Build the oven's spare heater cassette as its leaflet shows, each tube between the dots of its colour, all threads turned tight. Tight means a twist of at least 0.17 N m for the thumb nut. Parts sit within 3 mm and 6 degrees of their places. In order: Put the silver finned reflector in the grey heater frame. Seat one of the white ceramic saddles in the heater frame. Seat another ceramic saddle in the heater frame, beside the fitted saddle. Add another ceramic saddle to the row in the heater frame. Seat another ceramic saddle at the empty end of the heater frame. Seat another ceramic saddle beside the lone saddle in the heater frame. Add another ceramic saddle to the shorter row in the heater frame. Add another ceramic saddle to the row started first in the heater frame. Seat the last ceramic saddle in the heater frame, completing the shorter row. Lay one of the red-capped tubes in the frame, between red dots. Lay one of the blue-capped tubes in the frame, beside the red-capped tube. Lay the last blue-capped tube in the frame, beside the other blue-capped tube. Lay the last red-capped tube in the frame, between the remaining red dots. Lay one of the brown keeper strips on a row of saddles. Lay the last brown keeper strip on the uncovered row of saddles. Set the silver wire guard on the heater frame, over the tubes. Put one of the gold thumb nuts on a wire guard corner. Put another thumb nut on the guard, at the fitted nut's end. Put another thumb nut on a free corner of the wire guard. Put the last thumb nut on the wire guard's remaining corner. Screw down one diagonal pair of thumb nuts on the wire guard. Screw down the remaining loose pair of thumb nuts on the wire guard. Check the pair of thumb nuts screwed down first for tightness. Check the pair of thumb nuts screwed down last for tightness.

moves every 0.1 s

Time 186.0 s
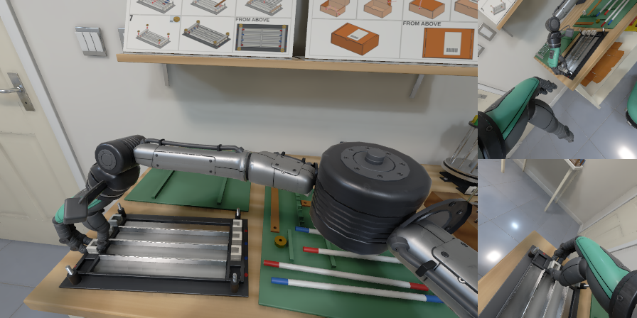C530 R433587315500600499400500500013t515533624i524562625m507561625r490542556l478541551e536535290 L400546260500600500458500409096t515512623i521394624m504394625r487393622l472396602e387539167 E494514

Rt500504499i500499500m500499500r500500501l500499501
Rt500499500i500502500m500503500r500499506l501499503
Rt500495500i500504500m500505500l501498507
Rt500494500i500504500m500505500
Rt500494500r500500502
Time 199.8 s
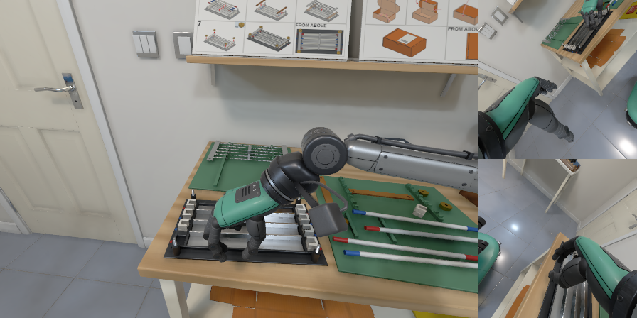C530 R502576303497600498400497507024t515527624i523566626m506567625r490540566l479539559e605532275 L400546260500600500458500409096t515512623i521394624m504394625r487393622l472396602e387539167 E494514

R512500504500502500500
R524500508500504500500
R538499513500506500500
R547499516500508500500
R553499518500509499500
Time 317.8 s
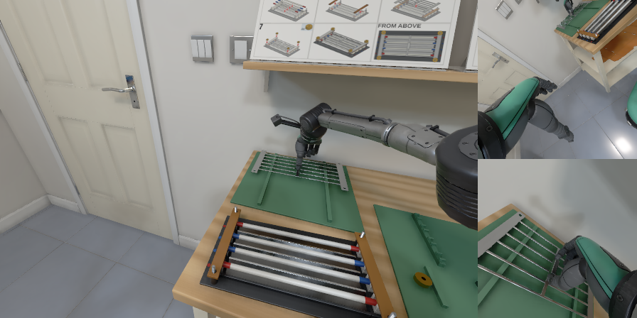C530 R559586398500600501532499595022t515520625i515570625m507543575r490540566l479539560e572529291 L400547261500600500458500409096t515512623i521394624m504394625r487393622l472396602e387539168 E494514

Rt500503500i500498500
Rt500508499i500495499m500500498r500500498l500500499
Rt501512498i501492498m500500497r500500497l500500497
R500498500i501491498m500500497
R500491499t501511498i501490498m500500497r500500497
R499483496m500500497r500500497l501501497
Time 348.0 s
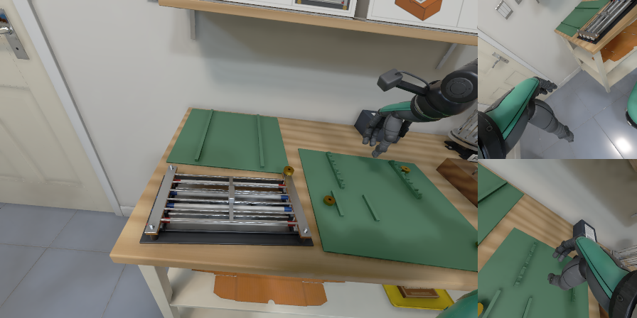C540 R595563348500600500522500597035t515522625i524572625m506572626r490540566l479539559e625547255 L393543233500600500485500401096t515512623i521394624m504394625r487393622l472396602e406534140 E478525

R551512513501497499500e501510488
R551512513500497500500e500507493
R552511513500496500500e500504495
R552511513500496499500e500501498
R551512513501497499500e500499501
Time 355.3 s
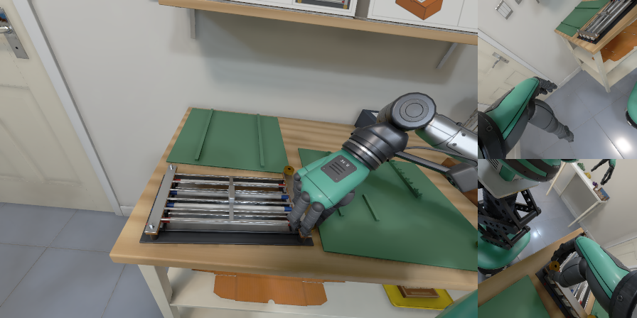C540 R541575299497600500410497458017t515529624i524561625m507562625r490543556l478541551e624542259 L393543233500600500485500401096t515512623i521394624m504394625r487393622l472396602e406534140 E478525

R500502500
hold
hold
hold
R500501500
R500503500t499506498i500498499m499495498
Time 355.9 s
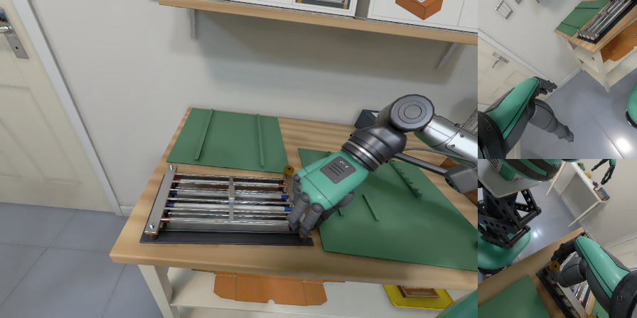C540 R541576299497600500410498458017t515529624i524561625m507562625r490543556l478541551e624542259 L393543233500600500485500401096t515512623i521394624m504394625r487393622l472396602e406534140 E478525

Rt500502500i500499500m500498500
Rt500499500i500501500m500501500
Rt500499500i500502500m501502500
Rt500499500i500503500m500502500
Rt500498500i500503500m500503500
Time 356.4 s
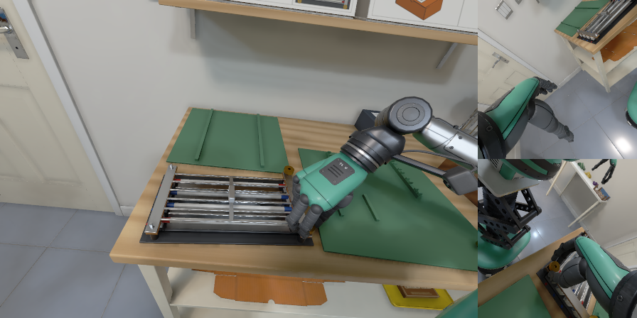C540 R541577299497600500409498458022t515527625i524563625m507564625r490543556l478541551e624542259 L393543233500600500485500401096t515512623i521394624m504394625r487393622l472396602e406534140 E478525

Rt500495500i500507500m500506500r500499501l500499501
Rr500498504l501498503
Rt500498500r500499503l501498505
Rr500499507l500500504
Rl500500503
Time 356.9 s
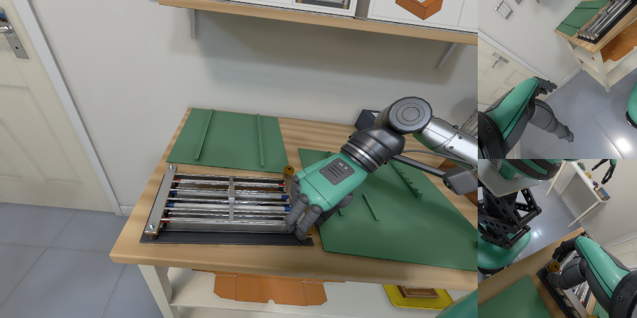C540 R541577299497600500409498458031t515523625i524569625m507570625r490541562l478540556e624542259 L393543233500600500485500401096t515512623i521394624m504394625r487393622l472396602e406534140 E478525

hold
Rr500500502l500500502
Rr500500502
Rl501500502
R500499500l501500501
R500492500l501500501
R500486500l500499501
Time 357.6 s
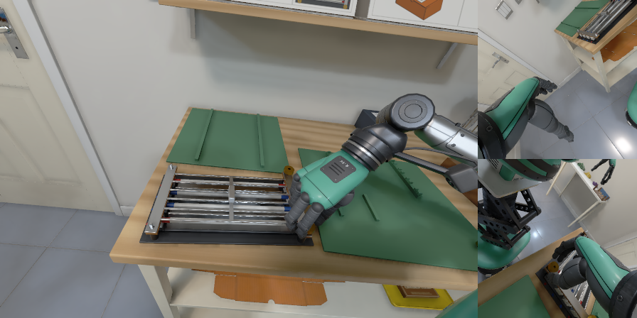C540 R541575299497600500409498458031t515523625i524569625m507570625r490541566l479540559e624542259 L393543233500600500485500401096t515512623i521394624m504394625r487393622l472396602e406534140 E478525

R500489500
hold
hold
hold
B498500496
B494502484
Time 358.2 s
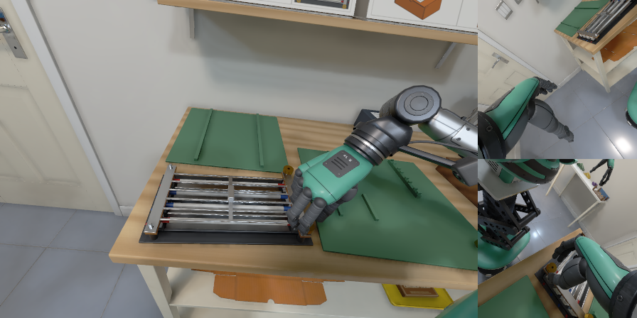C540 R541573299497600500409498458031t515523625i524569625m507570625r490540566l478539560e624542261 L393543233500600500485500401096t515512623i521394624m504394625r487393622l472396602e407534139 E478525

B487504466
R501499498 B480506449
B476507438
B474508432
B474509431
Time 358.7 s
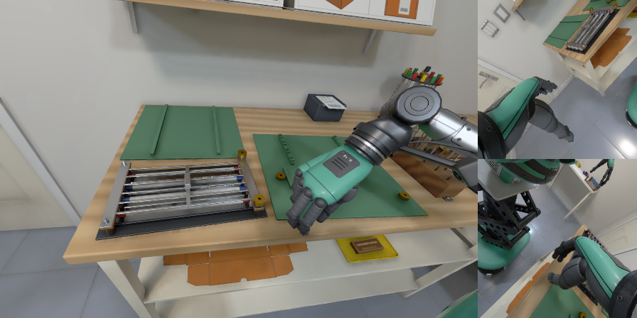C540 R541573299497600500409497458031t515523625i524569625m507570625r490540566l478539560e622542264 L393543233500600500485500401096t515512623i521394624m504394625r487393622l472396602e407534139 E478525

B476508436
B480506447
B486504462
B492502480
hold
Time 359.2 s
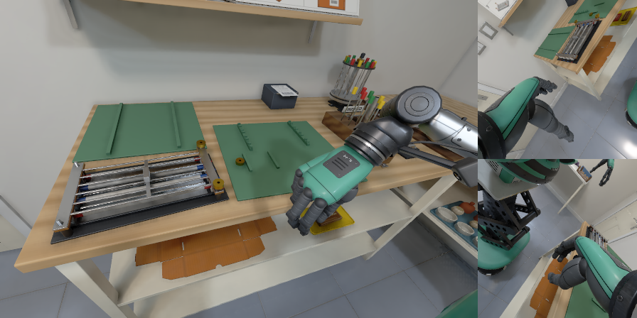C540 R541573299497600500409497458031t515523625i524569625m507570625r490540566l478539560e624542260 L393543233500600500485500401096t515512623i521394624m504394625r487393622l472396602e406534140 E478525

hold
hold
hold
hold
R494500510500509500500
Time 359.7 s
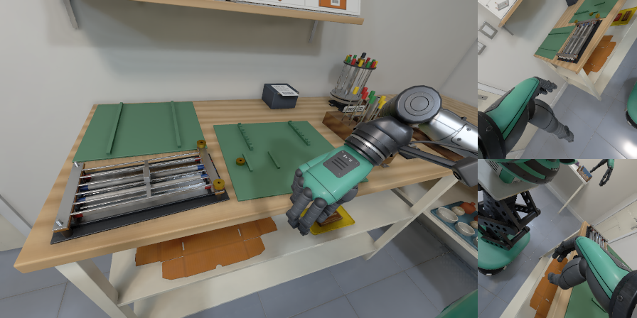C540 R541573299497600500409497458031t515523625i524569625m507570625r490540566l478539560e624542260 L393543233500600500485500401096t515512623i521394624m504394625r487393622l472396602e406534140 E478525

R487500522500519500500i500501500m500501500
R481500534500530500500
R477499542500538499500t500499500
R474499546500542499500
R472499548500543500500i500501500m500501500
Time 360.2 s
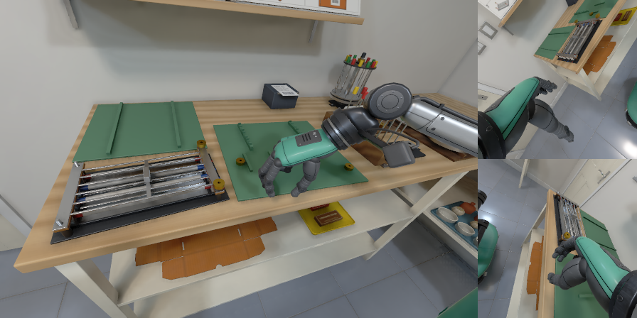C540 R531573319499600500401499517033t515523625i524570625m507571626r490540566l478539560e622536267 L393543233500600500485500401096t515512623i521394624m504394625r487393622l472396602e406534140 E478525

R472500548501543500500
R473499548501543500500t500499500
R473499548501544500500e474473534
R473499548501544500500i500501500m500501500e466468537
R474501546502543500500t500499500e460467537
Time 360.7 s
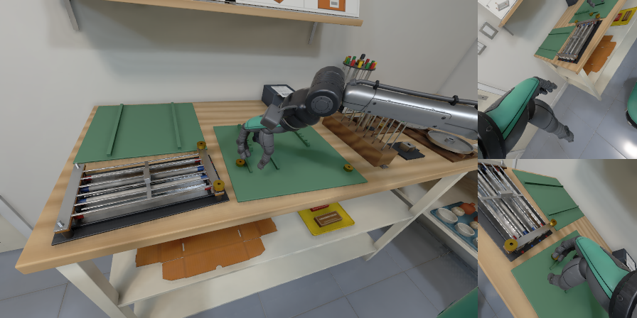C540 R517573344500600499440501580035t515522625i524572625m507572626r490540566l478539560e610524284 L393543233500600500485500401096t515512623i521394624m504394625r487393622l472396602e406534140 E478525

R477505542502540499500
R484511529502530500500
R492517514501518500500
R499514505
hold
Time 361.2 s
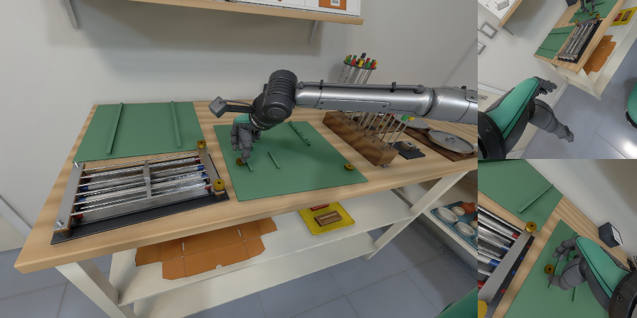C540 R512579354500600500472500596036t515522625i524572625m507572626r490540566l478539560e596517295 L393543233500600500485500401096t515512623i521394624m504394625r487393622l472396602e406534140 E478525

hold
hold
hold
R500506500501501501500
R500511500
R501515499501501501500
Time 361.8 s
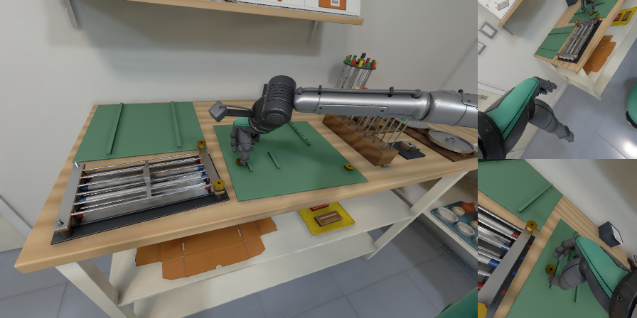C540 R512581354499600501473499596036t515522625i524572625m507572626r490540566l478539560e596518296 L393543233500600500485500401096t515512623i521394624m504394625r487393622l472396602e406534140 E478525

R501514500
R500510500
R500504500
hold
Rt500504500i500497500m499496500
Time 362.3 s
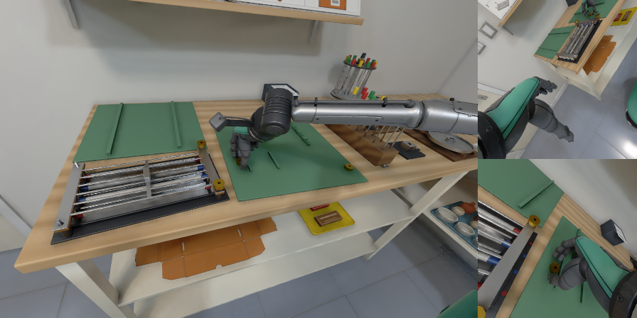C540 R512586354499600501474498596036t515522625i524572625m507572626r490540566l478539560e596520296 L393543233500600500485500401096t515512623i521394624m504394625r487393622l472396602e406534140 E478525

Rt500506500i500495500m499494500
Rt500506500
Rt500506500i500495500m500494500
Rt500505500i500495500m500494500
Rt500505500i500495500m500494500
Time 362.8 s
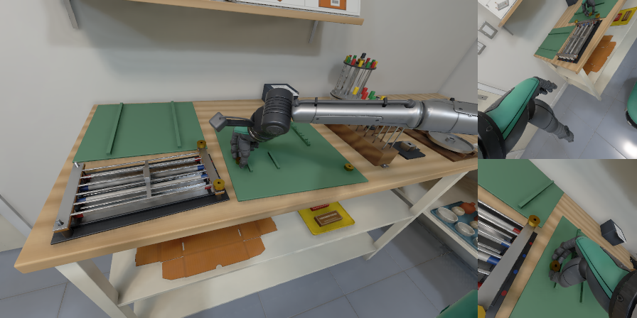C540 R512585354499600501473498596021t515529625i524565625m506564626r490540566l478539560e596520296 L393543233500600500485500401096t515512623i521394624m504394625r487393622l472396602e406534140 E478525

Rt500500499i499495500m500499500
Rt500500499i499495500
Ri500494500
Rt500505499i500499499m500497498
Rt501511498i500498499m500495498r500500498l501501498
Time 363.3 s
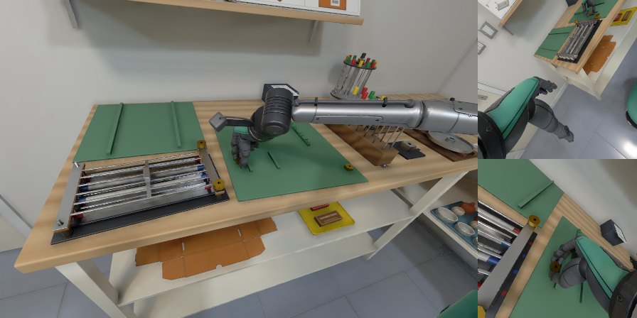C540 R512585354499600501474498596019t515528624i524560626m506563626r490540566l478539560e596520296 L393543233500600500485500401096t515512623i521394624m504394625r487393622l472396602e406534140 E478525

Rt501512498r500500497
R500498500t501510498i499497499m500495499l501501497
R500487500r500500497
R498476498t500508498m500494498r500500497l500500498
R489469491l500500498e496487499
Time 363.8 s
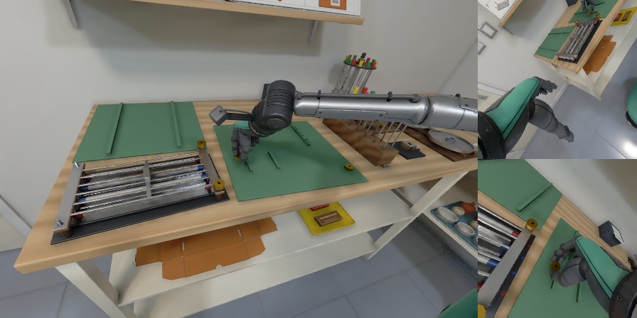C540 R511581354499600501474498596017t515530624i524561625m506563626r490540562l479540556e596519295 L393543233500600500485500401096t515512623i521394624m504394625r487393622l472396602e406534140 E478525

R479470484r500500497l500500498e487482503
R466481475500500499500e476482509
R458493469r500501497l500501498e468485513
R454500466e462486514
R454500466t500509498i499496499r500501498l500501498e459485512
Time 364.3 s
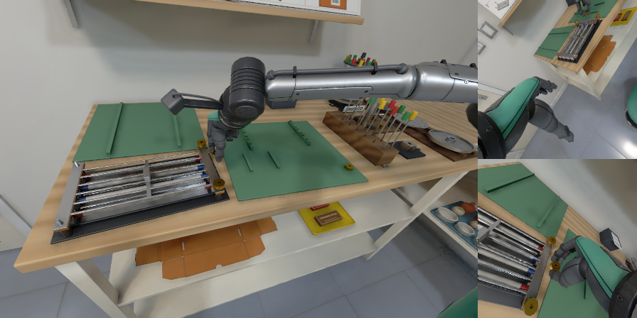C540 R494573341499600501474498596017t515530624i524561625m506563626r490541558l478541553e584510300 L393543233500600500485500401096t515512623i521394624m504394625r487393622l472396602e406534140 E478525

R454500465t500510497i499495498m500493497r500501498l500501498
R454499465t501512497
R453500466
R454500466r499501499e449492503
R454500466e449491499
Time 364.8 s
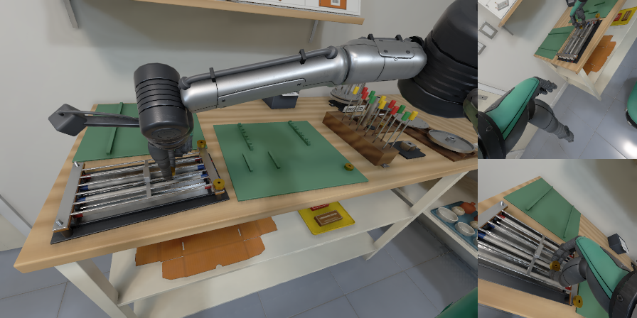C540 R470573324499600501474499596016t515530625i523561625m507563626r490542556l478542551e560505304 L393543233500600500485500401096t515512623i521394624m504394625r487393622l472396602e406534140 E478525

R454499466e447495496
R454500465e448497493
R454500466
R454500466
R456500467
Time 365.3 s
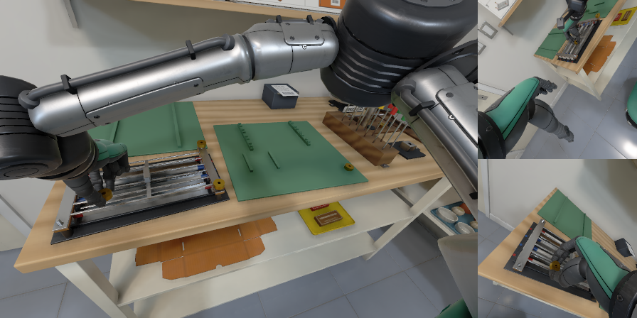C540 R445573306499600501474499596016t515530625i523561625m507563626r489543556l478542551e533504301 L393543233500600500485500401096t515512623i521394624m504394625r487393622l472396602e406534140 E478525

R465500474
R476499482
R487499490e487506496
R495499496e495508501
Re500507503
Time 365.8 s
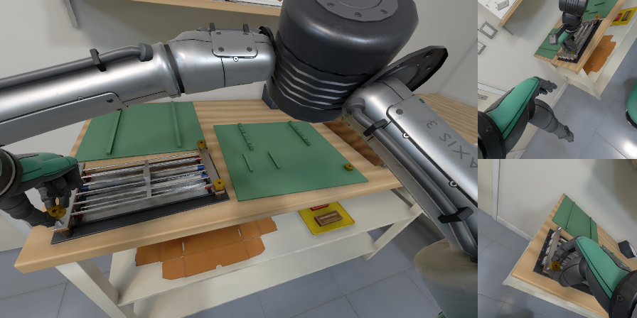C540 R434573298499600501474499596016t515530625i523561625m507563625r489543556l478542551e521508297 L393543233500600500485500401096t515512623i521394624m504394625r487393622l472396602e406534140 E478525

R500499500
hold
hold
hold
hold
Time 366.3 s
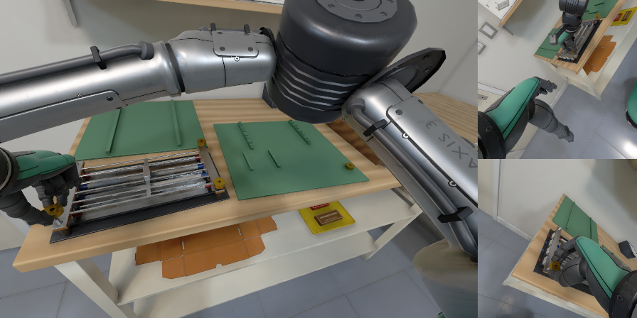C540 R434572297499600501474499596016t515530625i523561625m507563625r489543556l478542551e522508297 L393542233500600500485500401096t515512623i521394624m504394625r487393622l472396602e406534140 E478525

hold
R499502499501500500500
R498504498501499500500e497508502
R498505498e498512504 Le501499498
R500504499e500513505
R500501500e501507503
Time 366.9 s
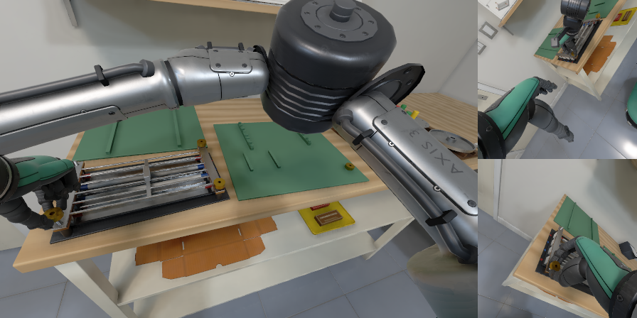C540 R433574297499600502473498596016t515530625i523561625m507563626r489543556l478542551e521511298 L393542233500600500485500401096t515512623i521394624m504394625r487393622l472396602e407534139 E478525

R501503499e501510504
R500503500t500512496i500496499m499492497e500512504
R500503501e500510503
R500502500
hold
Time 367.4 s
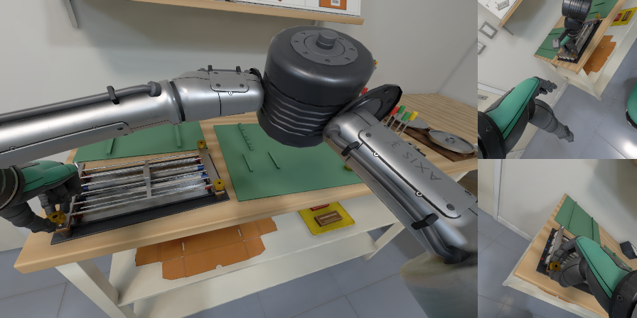C540 R433576297499600502473498596016t515530624i524561625m506562625r489543556l478542551e521517300 L393543233500600500485500401096t515512623i521394624m504394625r487393622l472396602e406534140 E478525

hold
hold
R500502500
R500503500t499509498i499497499m500494498
Rt500503500i500499500m500498500
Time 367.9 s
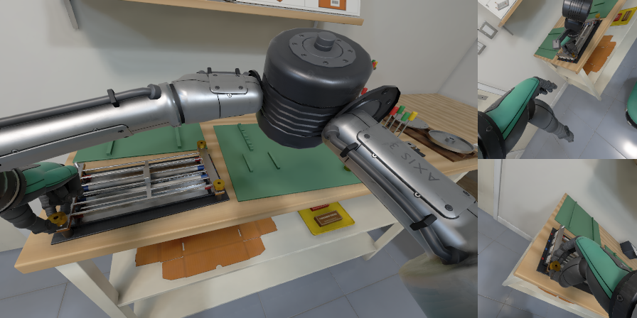C540 R433577297499600502473498596016t515530624i524560625m506562625r489543556l478542551e521517300 L393543233500600500485500401096t515512623i521394624m504394625r487393622l472396602e406534140 E478525

Rt500499500i500501500m500501500
Ri500502500m500502500
Rt500499500i500503500m500502500
Rt500498500i500503500m500503500
Rt500495500i500507500m500506500r500499501l500499501
Rt500494499r501497503l500500503
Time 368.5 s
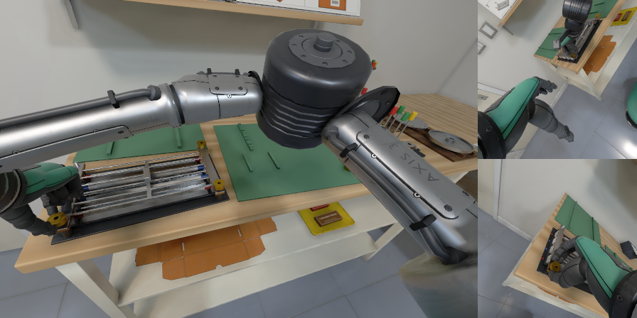C540 R433577297499600502473498596024t515527625i524565625m506567626r489542556l478542551e521517300 L393543233500600500485500401096t515512623i521394624m504394625r487393622l472396602e406534140 E478525

Rt500497500r500498506l501498505
Rr500499504l501499503
Rr500500503l501497504
Rr500500502l501499503
Rl501499503
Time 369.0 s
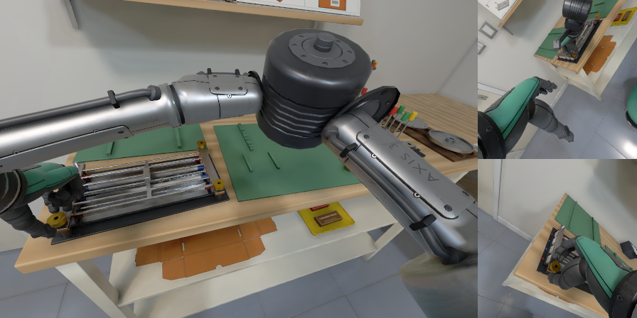C540 R433577297499600502473498596031t515523625i524569625m506570626r490540562l479539557e521517300 L393543233500600500485500401096t515512623i521394624m504394625r487393622l472396602e406534140 E478525

Rr500500502
Rr500500502l500500501
R501499500r500500502l500500501
R505492501r500500502
R511486504
R528488511
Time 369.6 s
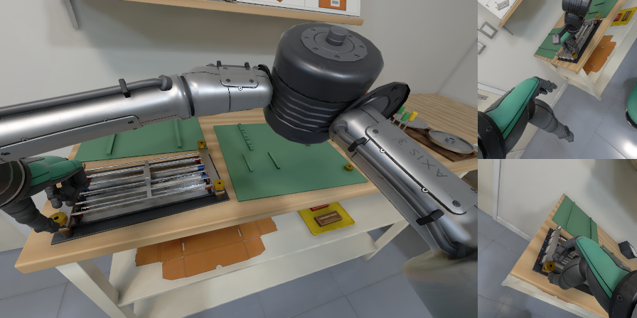C540 R436574299499600502473498596031t515523625i524569625m506570626r490540566l479539559e523516301 L393543233500600500485500401096t515512623i521394624m504394625r487393622l472396602e407534140 E478525

R543495517i500501501
R552499521e553496517
R554500521i500501500e555497513
R554500521e557499509
R553500520e558502505
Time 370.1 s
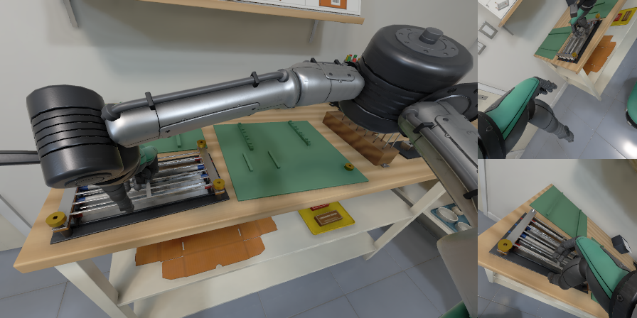C540 R463573308499600502473498596032t515523625i524570625m506570626r490540566l479539559e549514308 L393543233500600500485500401096t515512623i521394624m504394625r487393622l472396602e406534140 E478525

R553500521e560502500
R554499521
R554499521
R553500521499500499500t500499500m501501500
R552500521e558510480
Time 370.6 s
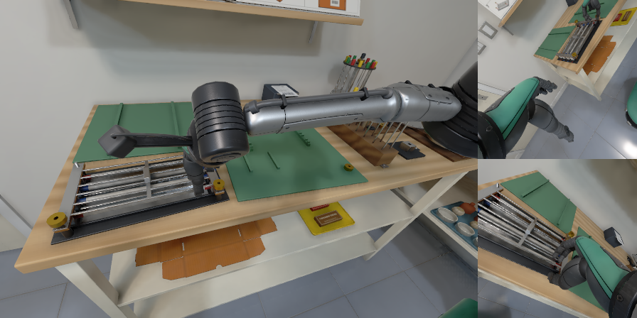C540 R491573319499600501472498596032t515523625i524570625m506571626r490540566l479539559e580518304 L393543233500600500485500401096t515512623i521394624m504394625r487393622l472396602e406534140 E478525

R553500521e557510474
R553499520
R553499520i499501500
R553500521
R553500521
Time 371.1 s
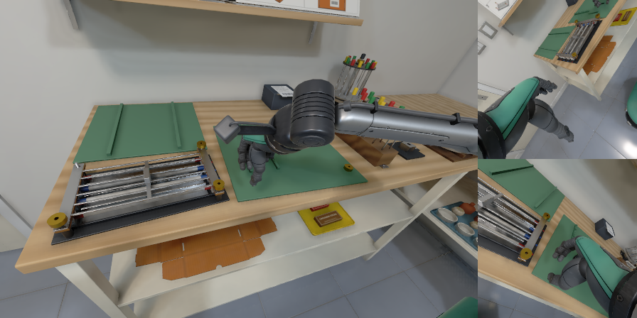C540 R518573330499600501472498596034t515523625i523571625m507571626r490540566l479539559e607526288 L393543233500600500485500401096t515512623i521394624m504394625r487393622l472396602e406534140 E478525

R553500521
R553500521t500499500
R553499521499500500500
R553499521
R553499522e514514469
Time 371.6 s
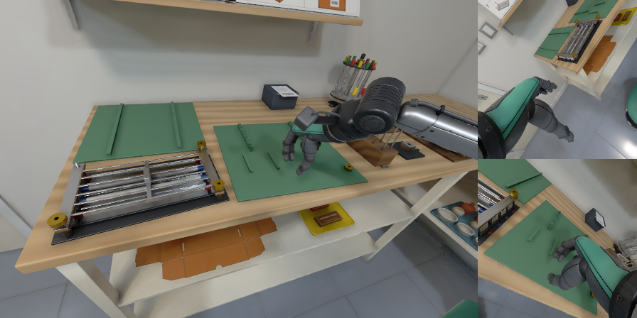C540 R546573340499600501473499596034t515522625i523571625m507571626r490540566l479539559e621535268 L393543233500600500485500401096t515512623i521394624m504394625r487393622l472396602e406534140 E478525

R553500521m500501500e511513473
R553500521e507513477
R552498521e505509482
R553500521
R553500521i500501500
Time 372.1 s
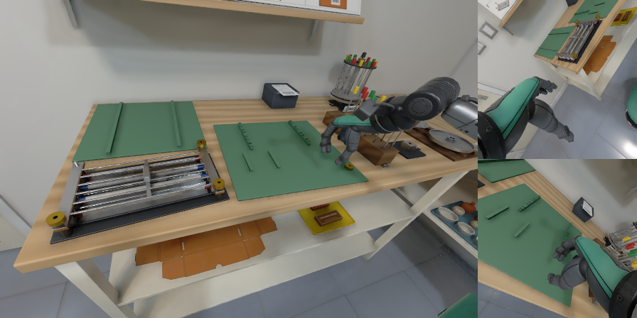C540 R574573350499600501473499596035t515522625i523571625m507572626r490540566l479539559e625539257 L393542233500600500485500401096t515512623i521394624m504394625r487393622l472396602e406534140 E478525

R551502520
R546504519
R531512513
R515518506
R504514501
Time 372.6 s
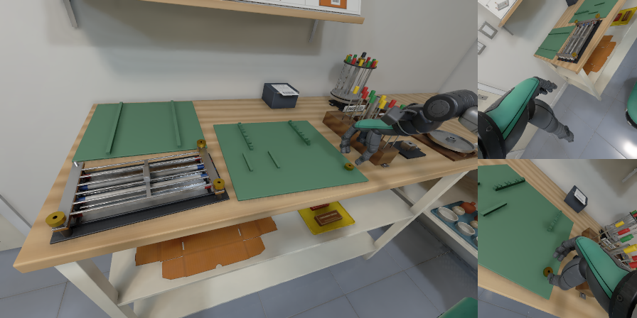C540 R591578357499600501473499596035t515522625i523572625m507572626r490540566l479539559e626539255 L393542233500600500485500401096t515512623i521394624m504394625r487393622l472396602e406534140 E478525

R501506500
hold
hold
hold
R501506499e499505498
R502512497500501500500
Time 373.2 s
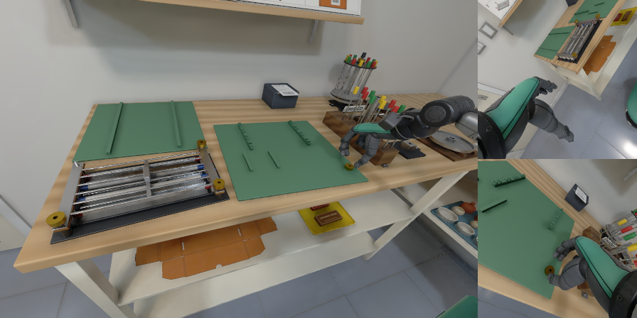C540 R591581356500600501473499596035t515522625i523572625m507572626r490540566l479539559e626540254 L393543233500600500485500401096t515512623i521394624m504394625r487393622l472396602e406534140 E478525

R501516497
R501515499
R500509500
R500503500
hold
Rt500504500i500498500m500496500
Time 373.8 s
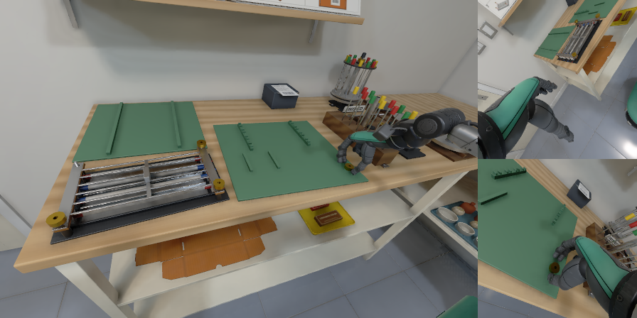C540 R591586356500600501474499596035t515522625i523572625m507572626r490540566l479539559e626541253 L393543233500600500485500401096t515512623i521394624m504394625r487393622l472396602e406534140 E478525

Rt500506500i500495500m500494500
Rm500494500
Rt500505500i500495500m500494500
Rt500505500i500495500m500494500
Rt500505500i500495500m500494500
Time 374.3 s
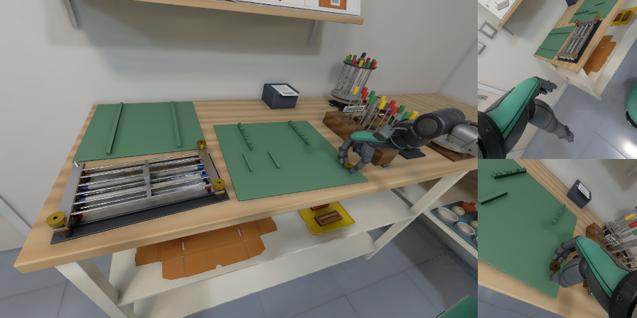C540 R591586356500600501474499596021t515529625i523566625m507564626r490540566l479539559e626541253 L393543233500600500485500401096t515512623i521394624m504394625r487393622l472396602e406534140 E478525

Rt500500499i500495500m500499499
Rt500499499i500495500
Ri500495500
Rt500502500i500499500m499498500
Rt500507499i500499499m499497499r500500499
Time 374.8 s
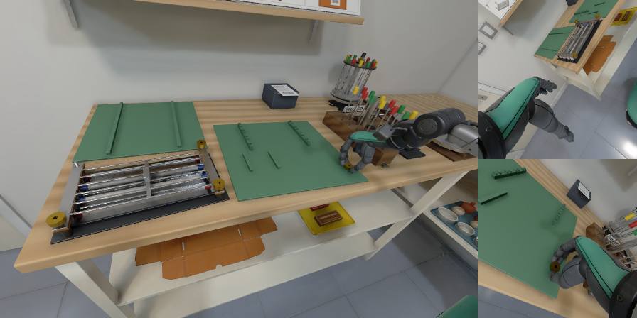C540 R591585356500600501474499596020t515527624i524560626m507563625r490540566l479539559e626541253 L393543233500600500485500401096t515512623i521394624m504394625r487393622l472396602e406534140 E478525

Rt501508499r500500497l500501498
R500498500m500497499l501500497
R500488500t500507498i500497499r500500497
R498477499t500507498i499496499m500495498r500500497l501501497
R490469498l501500497
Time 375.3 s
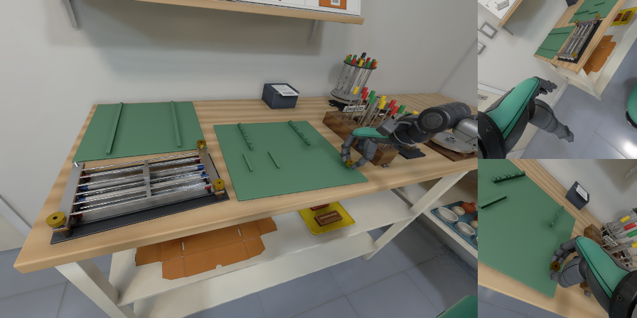C540 R591581356500600501474499596017t515530624i524561625m506563626r490540562l479539556e626541253 L393543233500600500485500401096t515512623i521394624m504394625r487393622l472396602e406534140 E478525

R479468496t500508498i499496499m500494498r500500497
R463479495r500501497l500500498
R451492493t500509498l500501498
R445500492t500510498r500501498
R444500491t501511498i499496499m500494498r500501498l500501498
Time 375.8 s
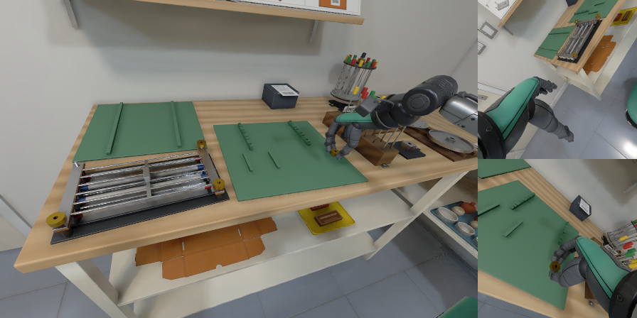C540 R572573353500600501474499596017t515529624i523560625m506562625r490541558l479540553e624538260 L393543233500600500485500401096t515512623i521394624m504394625r487393622l472396602e406534140 E478525

R444500491t501512497i499495499
R445500491l500501499
R445500492m499493497r499501499
R445499492
R445499492e479485535
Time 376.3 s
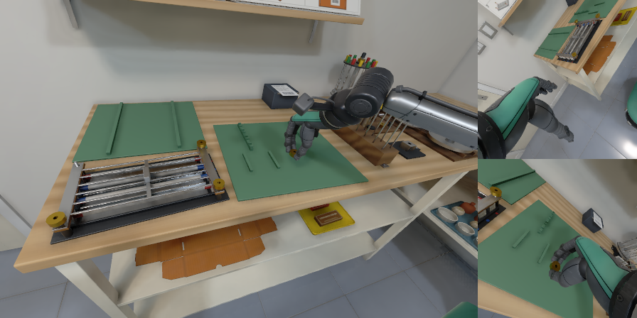C540 R543572350499600501474499596016t516530624i523561626m506562626r490542556l479541551e618532275 L393543233500600500485500401096t515512623i521394624m504394625r487393622l472396602e406534140 E478525

R445500491e474483535
R445499491501500500500e469482535
R445500491
R445499492
R445500492
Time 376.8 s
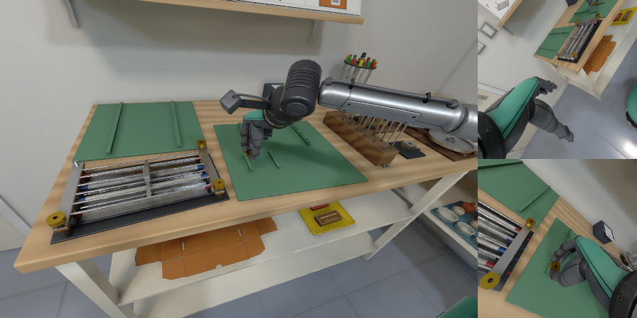C540 R514572346500600501473499596016t516530624i523561626m506562625r490542556l478541551e602524293 L393543233500600500485500401096t515512623i521394624m504394625r487393622l472396602e406534140 E478525

R445500492e455486528
R444500492
R444499492
R445500491
R445499491t500511497r500501499e448494514
